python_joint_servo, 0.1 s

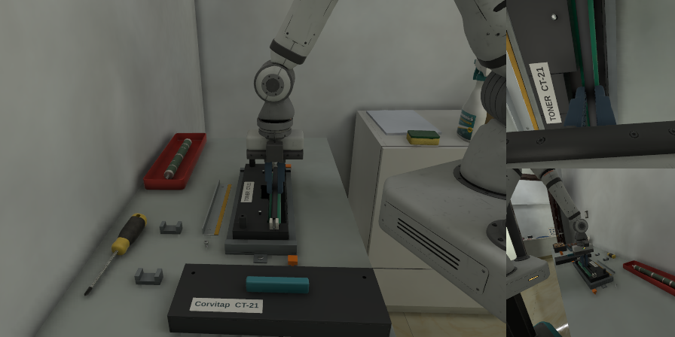R joints -57 29 124 -1 27 -95, 294 358 55, 1 0 -100, -45 -89 0, 11. Torso joints 549. Base. Camera -323 661 422, 84 -35 -43, -39 -92 -2
arm.servo_j([-0.994, 0.505, 2.167, -0.014, 0.469, -1.663])
arm.gripper.move(0.011)
torso.move(0.549)
base.move(0.000, 0.000, 0.000)

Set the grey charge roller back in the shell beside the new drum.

arm.servo_j([-0.989, 0.506, 2.167, 0.005, 0.469, -1.685])
arm.gripper.move(0.024)
